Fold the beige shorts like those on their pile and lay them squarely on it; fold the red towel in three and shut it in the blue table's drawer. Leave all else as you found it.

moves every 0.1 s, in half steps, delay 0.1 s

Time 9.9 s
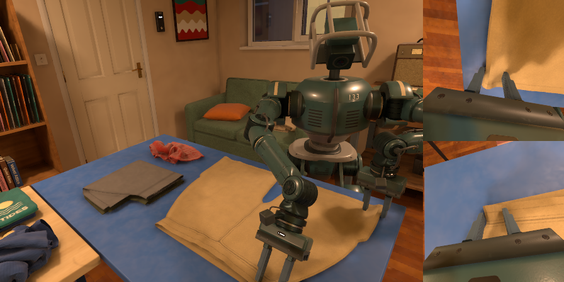C521 R522633356461581456425500566038e532575453 L613634416499600501433499574038e688575419

R499508502 L498510501
R499508502501500498494 L500510500499500498493
R497508503 L499510502
R496508501502500499493 L501510502497500497494
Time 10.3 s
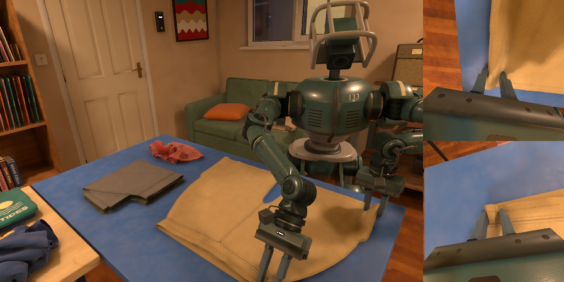C521 R522633357461580455425500566027e531575454 L613634416499600501433499574027e688575419

R497508503 L499510502
R499508502500500500494 L501510502499500498494
R497508503 L501510502
R496508501501500498493 L501510502499500498493
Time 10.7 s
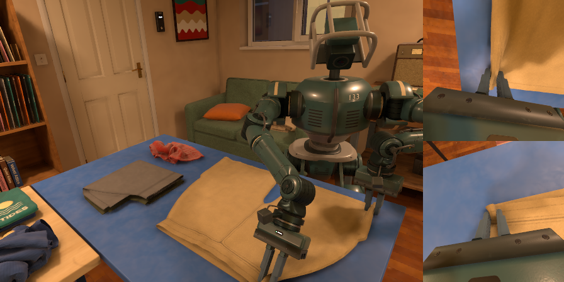C521 R521633358460580456425500566014e530575454 L612634417499600500433500574014e687574419

R494510502501500498493 L499510502499500498493
L501510502
R495508503
hold
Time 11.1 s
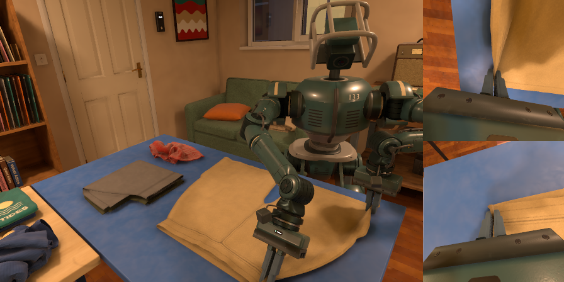C521 R521633358461581455425501566005e529575455 L612634417499600499432500574004e687574419

hold
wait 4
R494504502 L501502502
R494498502 L499494502
R494492502 L497486505502500499495
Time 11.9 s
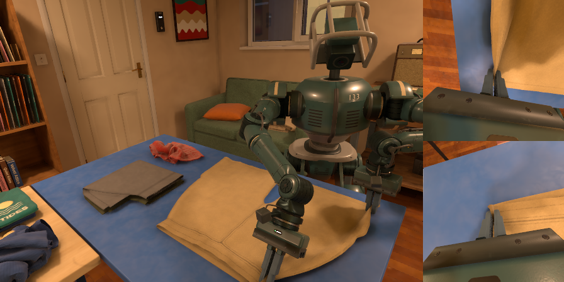C521 R521633358461581455425501566005e528574455 L612634418499600499432500574004e686574419

R495486503 L495478505
R497482503 L493472506
R497482503 L493470506
R495482503 L492468508
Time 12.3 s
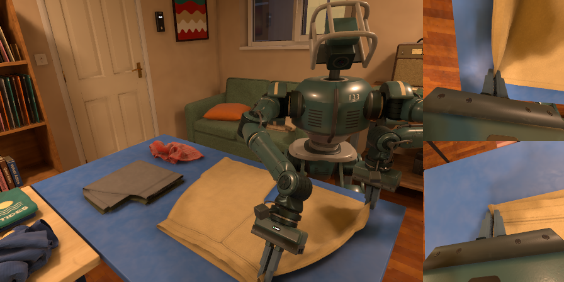C521 R520631359461581456425500566005e527573455 L610629419500600500432500574003e685573419

R493480506 L490466509
R495478505 L488464509499500498500e483472498
R495480505499502498500 L488462509497502497500
R493480506498504494500 L485462514497502497500
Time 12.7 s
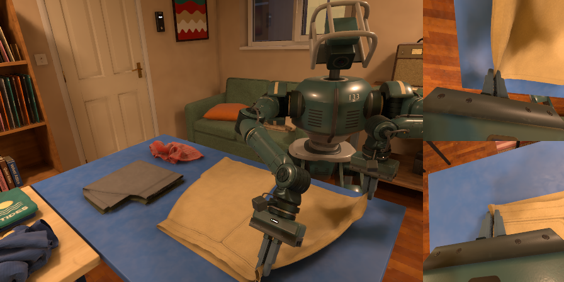C521 R519626360461581456425500566005e525570456 L608622420500600500432500574003e683568418

R491480506498504494500 L483460515497502495500
R491478506497506495500 L482458517497502495500
R490480509496506493500 L480458518497502495500
R490480509498504492500 L478460520497502495500
